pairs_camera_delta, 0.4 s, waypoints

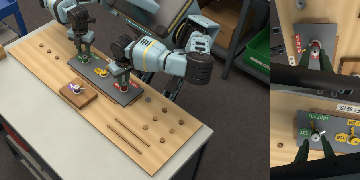R -239 -178 1480, 0 65 76, 93 28 -24, 33. L -49 -34 1371, 0 65 76, -84 42 -36, 24. Base. Camera 1097, 0 -65 -76

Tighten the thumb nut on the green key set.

R: position x=+1 y=+3 z=+2 rotation rx=+0.0 ry=-1.0 rz=-1.2 | L: position x=-1 y=+1 z=+2 grip=-6
